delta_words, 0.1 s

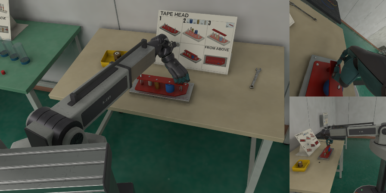R 82 976 1041, -1 100 0, 72 0 -69, 0, tips 18 36 104, 20 59 104, 7 33 70, -8 28 64, -18 31 56. Base. Camera 1058, -7 71 70, 100 10 0

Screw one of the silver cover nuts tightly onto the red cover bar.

R up 2 near 1 ccw 16 open 2t500494501i500507501m500500504r500500503l500500503
